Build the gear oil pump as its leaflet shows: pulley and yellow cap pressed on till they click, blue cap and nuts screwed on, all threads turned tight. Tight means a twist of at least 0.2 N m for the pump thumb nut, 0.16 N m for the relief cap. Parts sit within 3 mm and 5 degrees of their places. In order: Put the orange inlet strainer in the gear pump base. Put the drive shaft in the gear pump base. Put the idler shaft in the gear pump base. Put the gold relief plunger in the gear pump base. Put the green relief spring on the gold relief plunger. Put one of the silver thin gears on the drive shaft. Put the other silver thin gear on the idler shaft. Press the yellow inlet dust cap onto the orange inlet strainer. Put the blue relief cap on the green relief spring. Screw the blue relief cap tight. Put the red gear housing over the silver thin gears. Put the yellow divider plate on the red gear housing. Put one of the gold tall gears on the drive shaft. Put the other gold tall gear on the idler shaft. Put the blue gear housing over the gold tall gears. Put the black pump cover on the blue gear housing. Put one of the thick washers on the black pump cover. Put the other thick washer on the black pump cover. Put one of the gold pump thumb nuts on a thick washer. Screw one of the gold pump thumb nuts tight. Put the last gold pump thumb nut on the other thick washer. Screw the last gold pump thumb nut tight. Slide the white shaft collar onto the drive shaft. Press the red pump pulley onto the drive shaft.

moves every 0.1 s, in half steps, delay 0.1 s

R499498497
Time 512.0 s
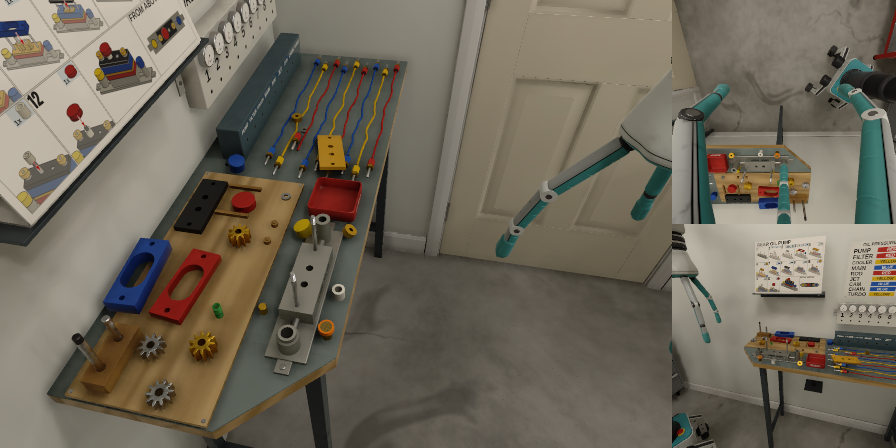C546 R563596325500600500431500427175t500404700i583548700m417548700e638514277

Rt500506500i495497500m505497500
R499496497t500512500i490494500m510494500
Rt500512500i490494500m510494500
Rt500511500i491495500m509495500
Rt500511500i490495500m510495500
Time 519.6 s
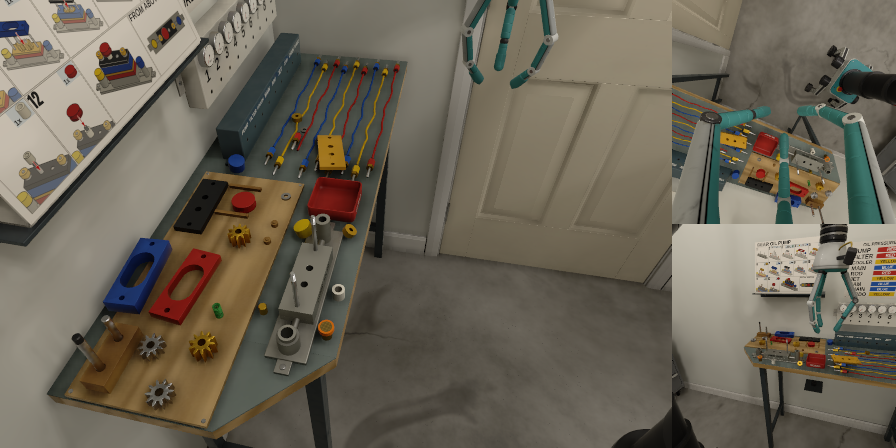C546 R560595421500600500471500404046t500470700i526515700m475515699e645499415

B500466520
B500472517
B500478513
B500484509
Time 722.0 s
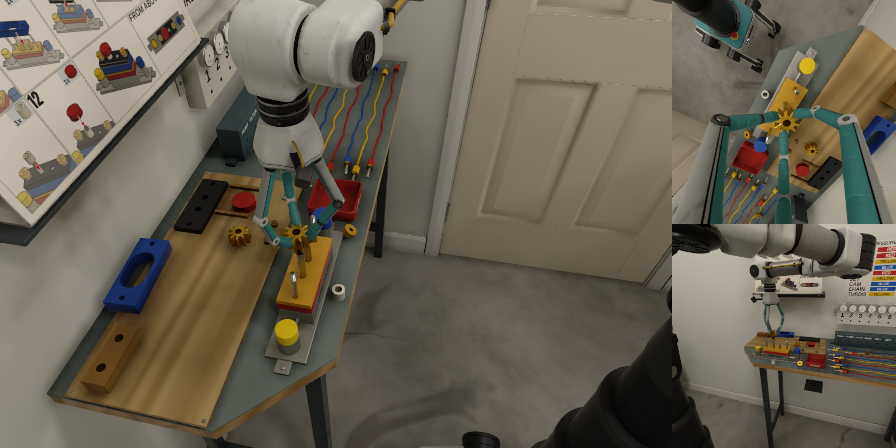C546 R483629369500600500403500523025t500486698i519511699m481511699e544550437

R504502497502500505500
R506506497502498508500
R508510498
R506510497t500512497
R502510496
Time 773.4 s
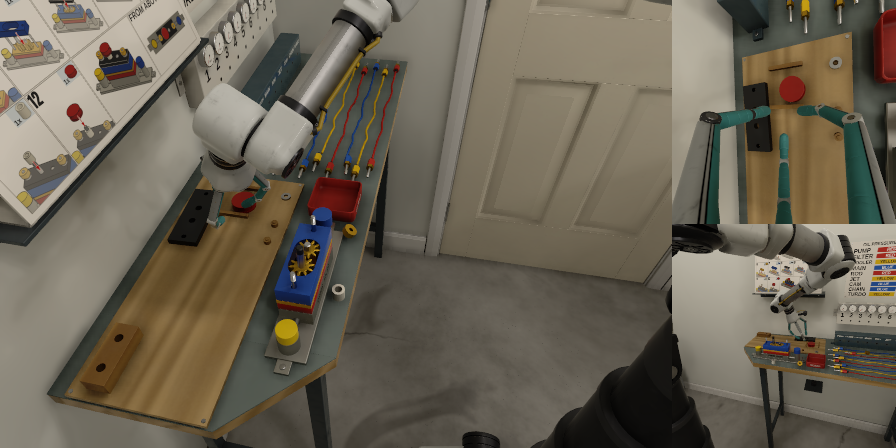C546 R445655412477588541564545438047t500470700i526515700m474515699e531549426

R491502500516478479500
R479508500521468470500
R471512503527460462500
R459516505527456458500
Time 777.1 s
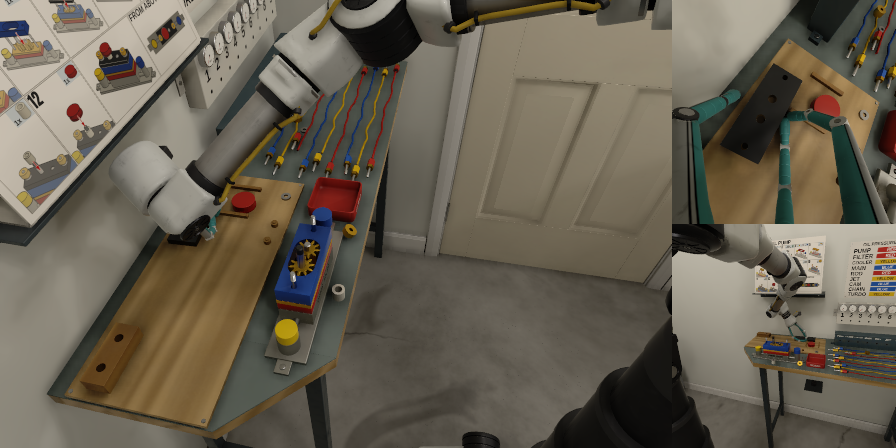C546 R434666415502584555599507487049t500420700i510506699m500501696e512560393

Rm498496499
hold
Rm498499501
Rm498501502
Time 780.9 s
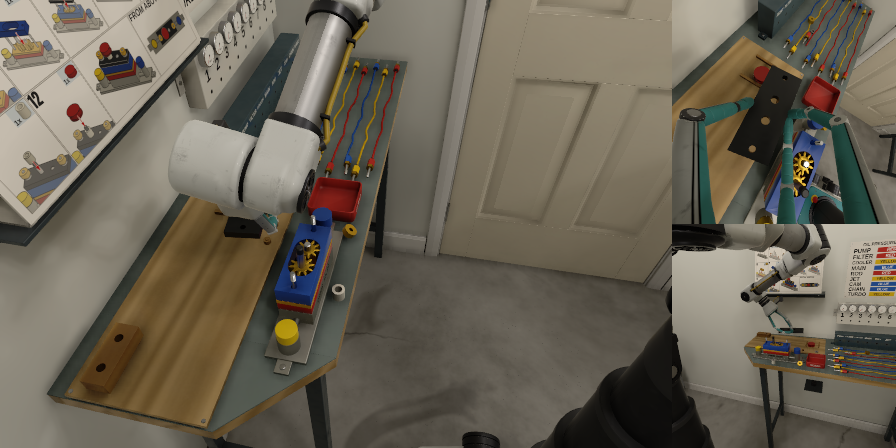C546 R472634388502580560599508485039t500443700i514505700m504505696e518537412

R590480415492504498500
R573494428494504499500
R555506446496504500500
R532508470
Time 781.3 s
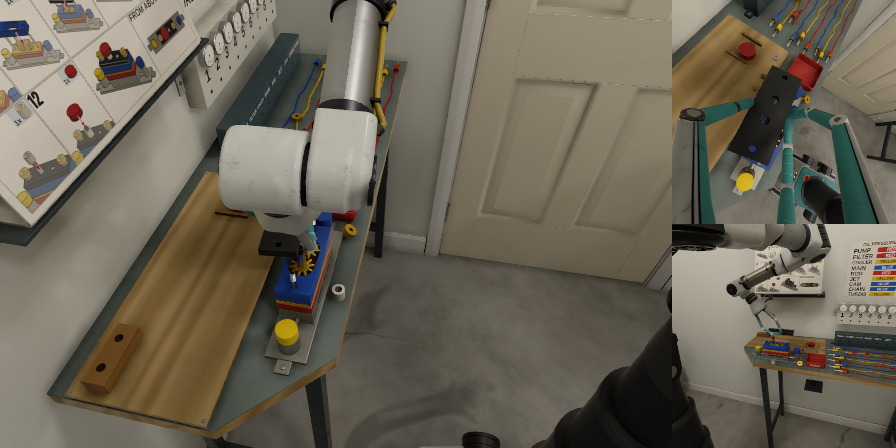C546 R485632375503583556598507483039t500443700i514505700m504505696e518537412

hold
hold
hold
hold
R502496496500500500500
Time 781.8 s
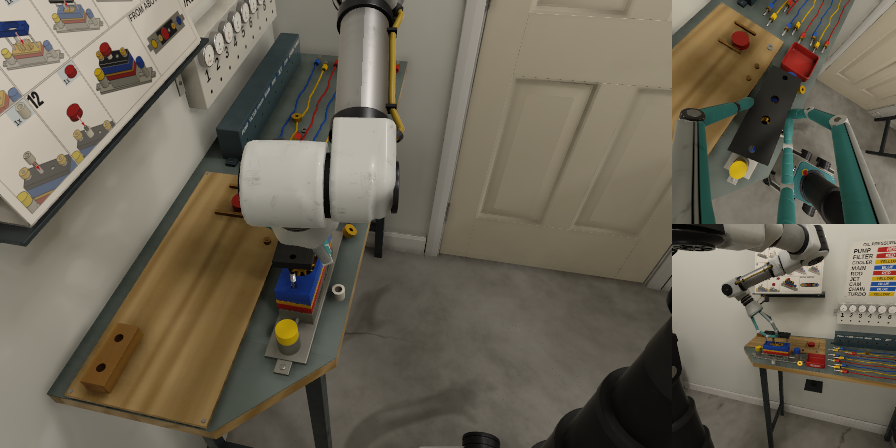C546 R489633372505583555598507482039t500443700i514505700m504505696e517539411

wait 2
R501498494504504502500e492492489
R500502488507510504500e481486472
R499506486511516504500e475482462
R500506487511516504500e477488462
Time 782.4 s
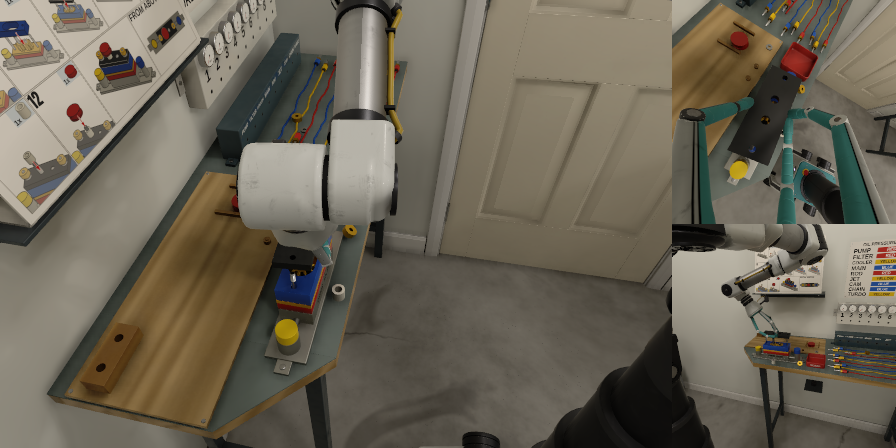C546 R489634371506582557597508479039t500443700i514505700m504505696e515537407

R500504491e488492480
R502504496
R503506499
R503508499
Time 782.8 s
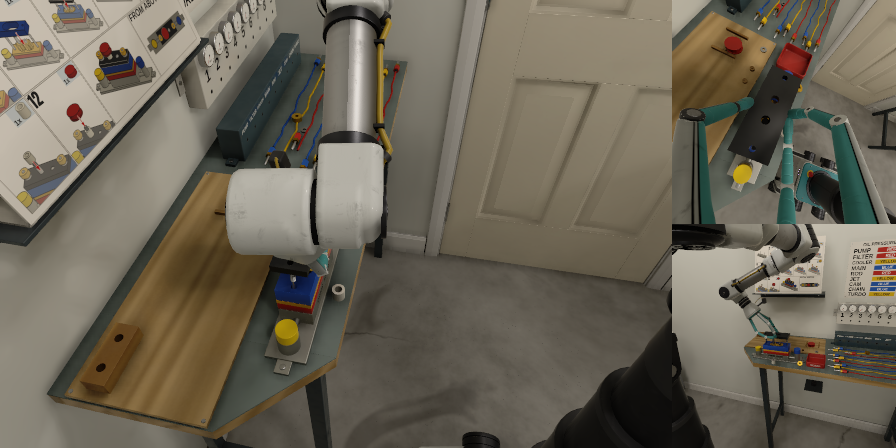C546 R489635370508580560596510474039t500443700i514505700m504505696e513536404

R502510496
R500510496
R502510496
R501510498
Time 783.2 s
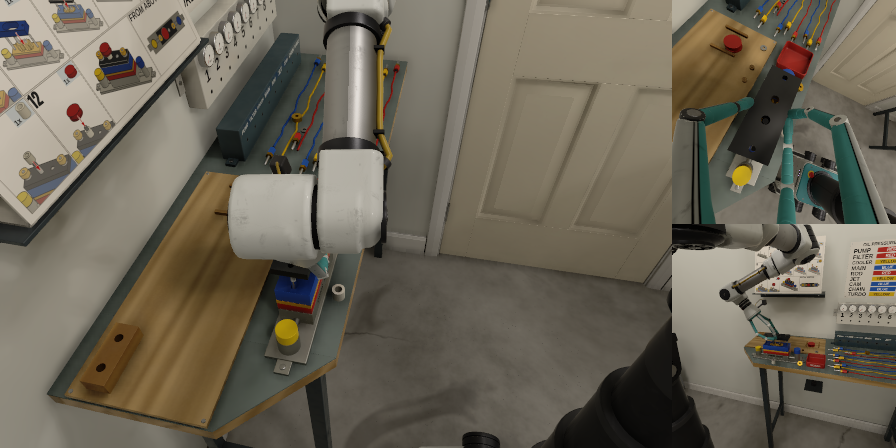C546 R489637370508580560596510474039t500443700i514505700m504505696e513538403

R503510499
R502512496
R502512496
R502510496
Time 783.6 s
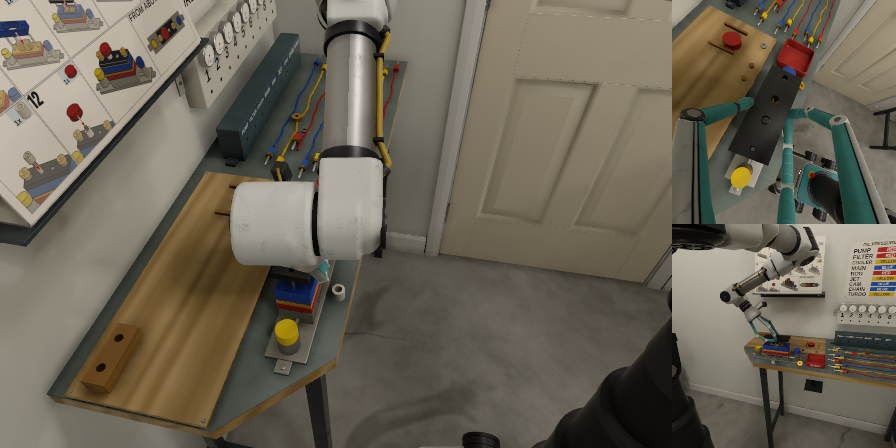C546 R489640371508580560596510474039t500443700i514505700m504505696e513540403

R501510498
R501510498
R502510496
R502510496
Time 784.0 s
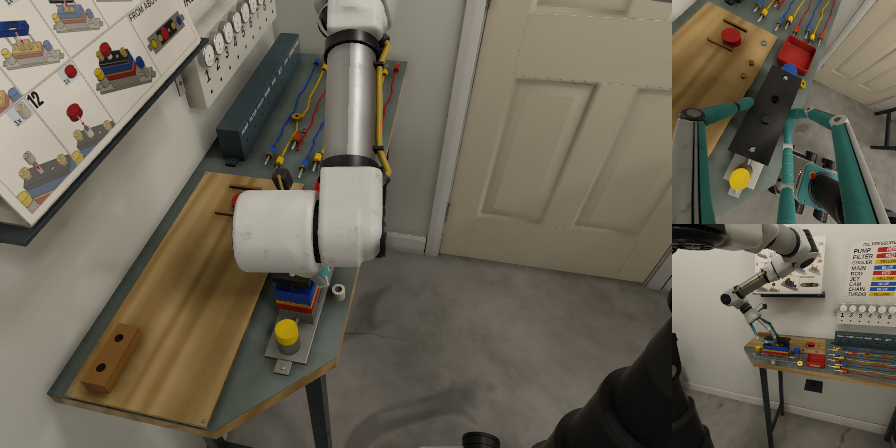C546 R489642371508580560596510474039t500443700i514505700m504505696e513541403

R502510496
R501512498
R501510498
R501512498
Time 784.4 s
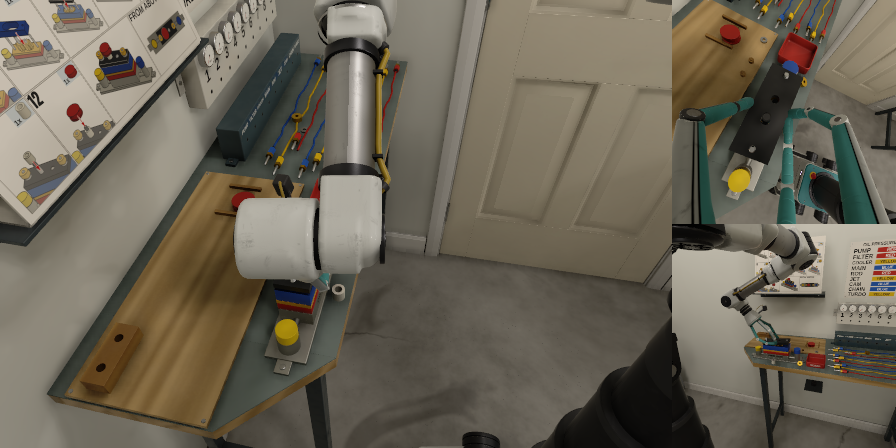C546 R489644371508580560596510473040t500442700i514504700m504505696e512543402

R501510498
R501508498
hold
hold
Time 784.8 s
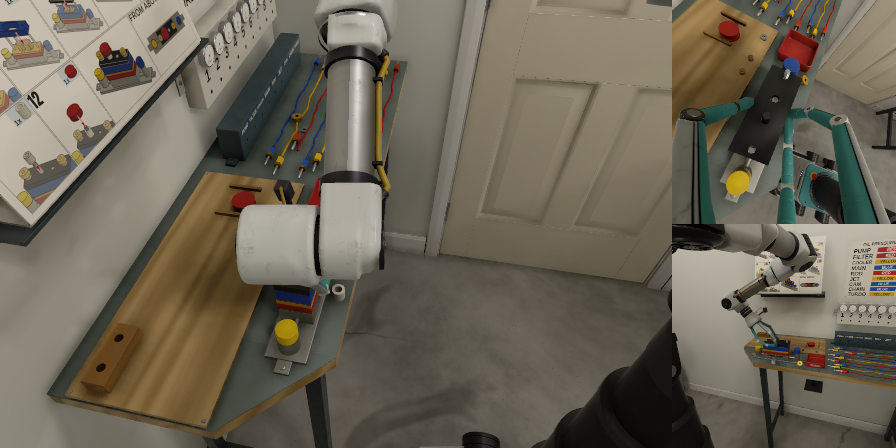C546 R489646371508580560596510473040t500443700i514504700m505505696e512544402

hold
Rt500485500i503502500m485509504
Rt500476498i505503500m481511505
Rt500471496i506503500m479512506
R501500498t500482498i506502500m484511503
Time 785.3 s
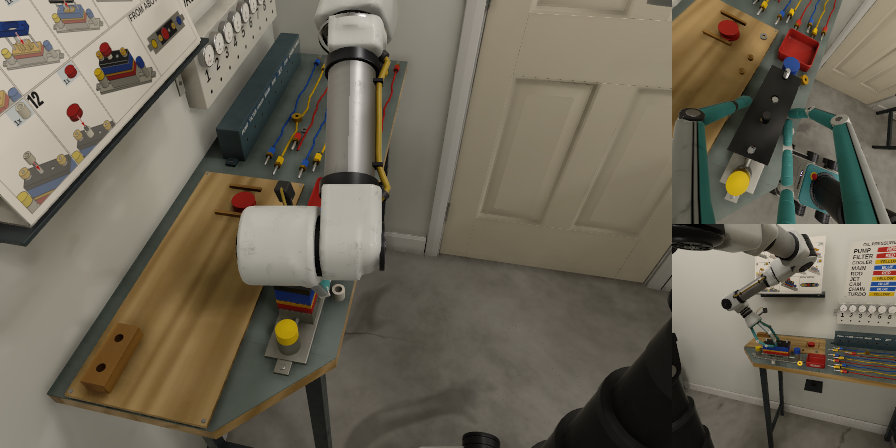C546 R489647371508580560596510473060t500425699i517507700m490513700e512544402

Rt500500501i499500500m497501500
Rt500508502i496500499m502495498
R502498496t500509501i495500499m504492498
Rt500505501i497501500m502494499
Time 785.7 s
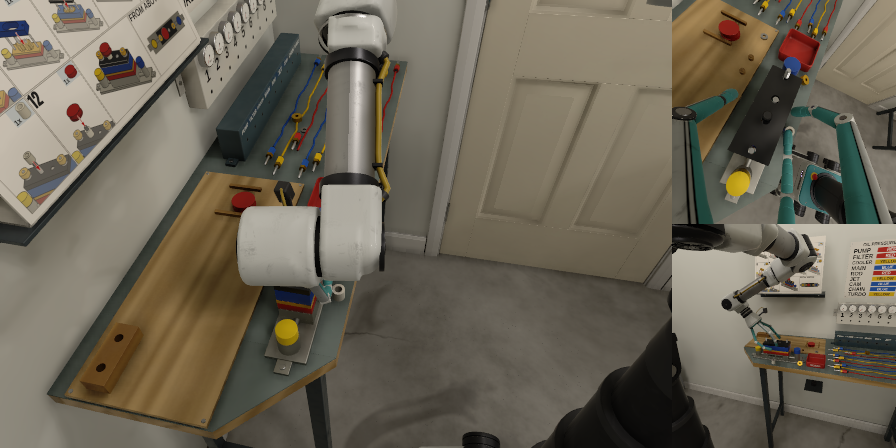C546 R489647371508580560596511474067t500421699i517508700m484514700e512544402

Rm500496500
Ri499501500
hold
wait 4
R504498497t500523500i531518500m468518500
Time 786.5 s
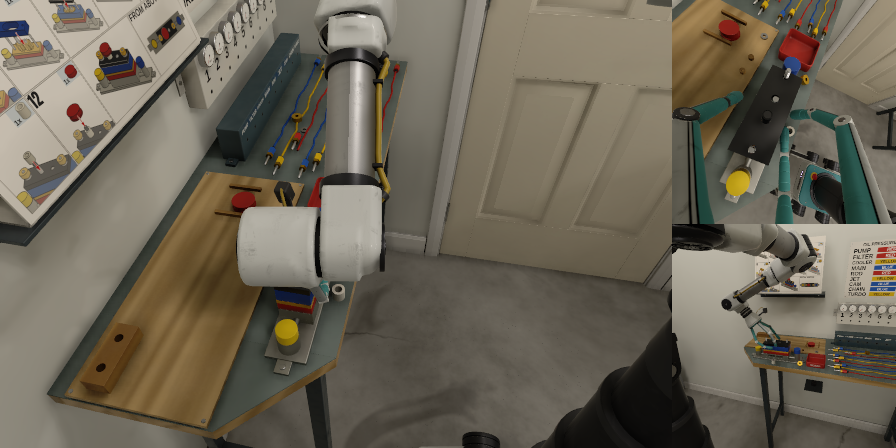C546 R489647371508580560596510474061t500424700i515509700m485510700e512544402

R505494498t500518500i535520500m464520500
R509480505497500501500t500507499i535520499m465520499
R507460515494500499500t500489499i522513499m479512498
R509436542487500500500t500482499i517510499m484509499
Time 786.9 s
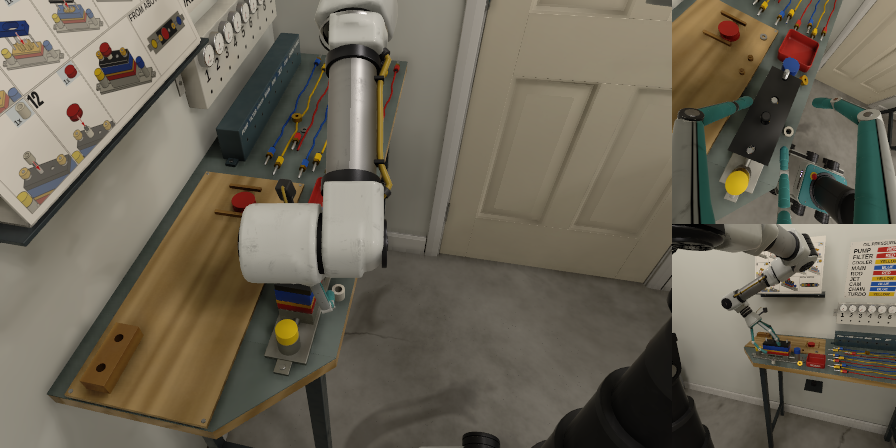C546 R490644371508581558596510474114t500436699i554531700m445532700e514542404

R507422566479498500500t500486500i512507500m488507500
R505414596471500503500t500494500m493504500
R499416614466500504500e628434641
R494424629462502507500e649446636
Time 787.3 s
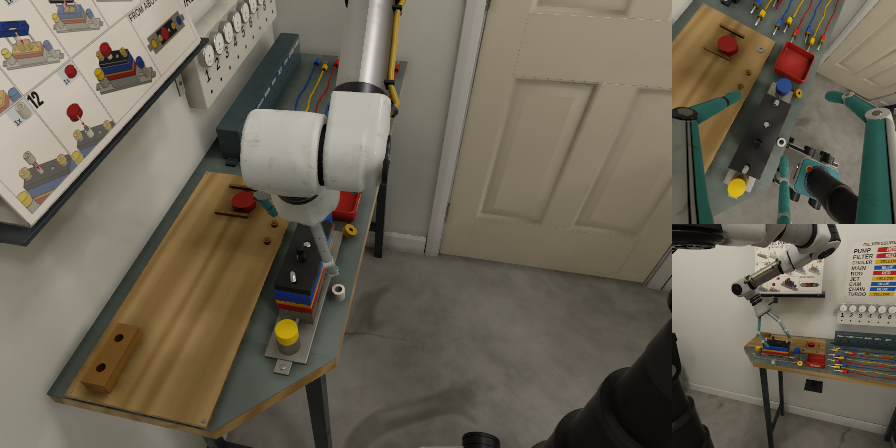C546 R490632385507589546596507473140t500423699i566538700m434539699e528531425

R492436635462500507500
R491450641459500507500
R489464645459500507500
R490478643459502507500
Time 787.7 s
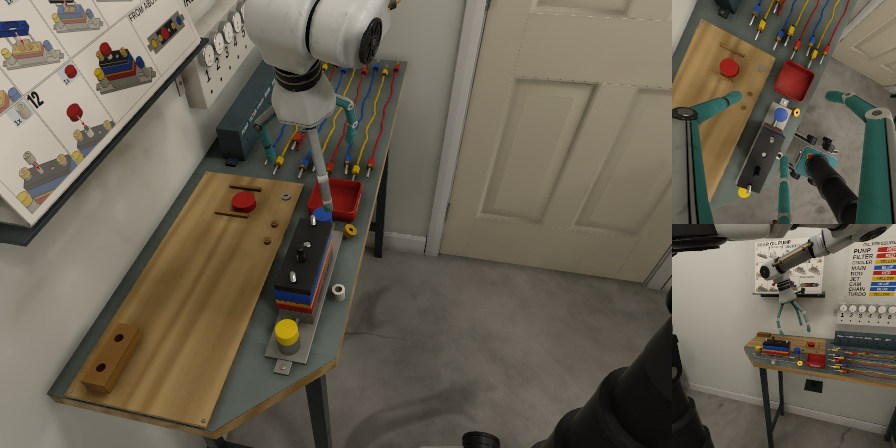C546 R488623408503597523596504471140t500423699i566538700m434539699e556527444

R492490635462502507500e615512544
R494500611468500505500e579508527
R496502582477500504500e549508515
R498502545487500502500
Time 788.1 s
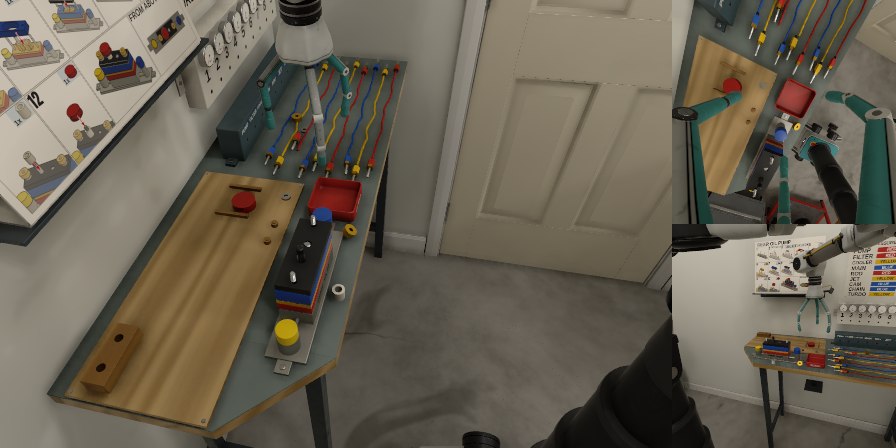C546 R486623427501600502595500470140t500423699i566538700m434539699e571529451

R499500518
hold
hold
hold
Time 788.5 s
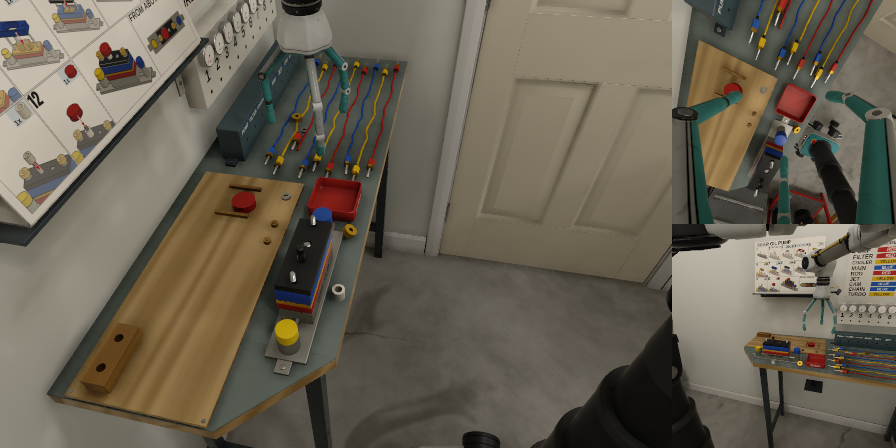C546 R486623430500600500595500470140t500423699i566538700m434539699e573529451

B500497500
B500490500
B500478501
B500466501
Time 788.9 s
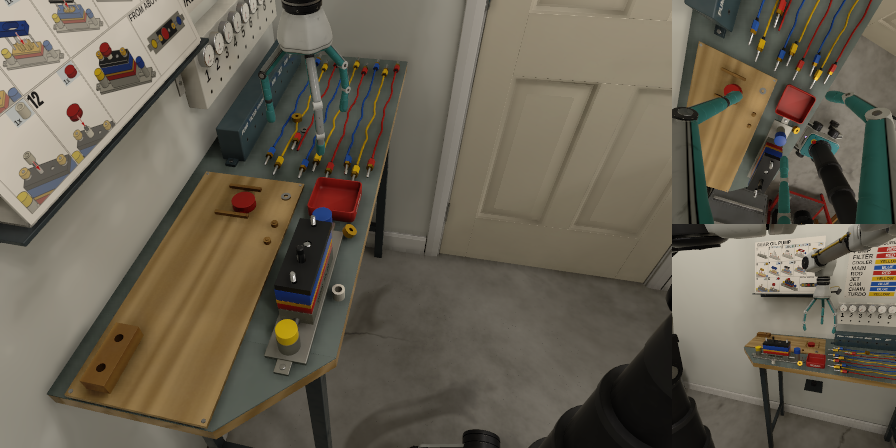C546 R486623432500600500595500470140t500423699i566538700m434539699e574530455

B500456501
B500449500
B499444500
B499441501
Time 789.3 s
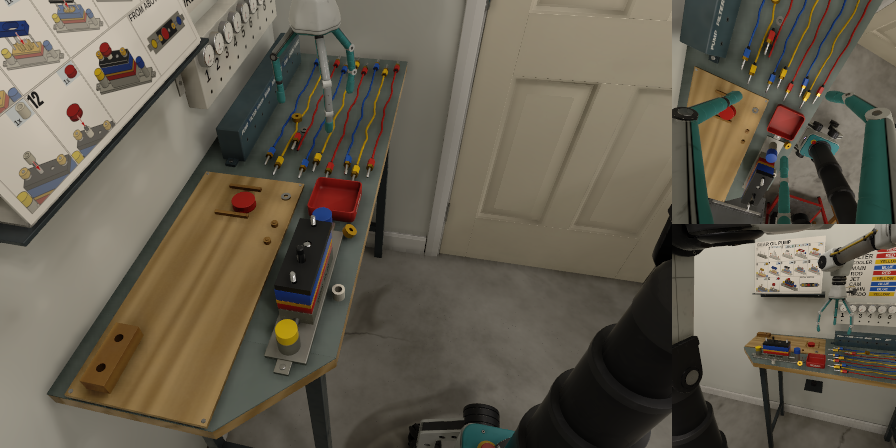C546 R491623453500600500595500470140t500423699i566538700m434539699e579530475

B500441501
B500444501
B500449501
B500455501
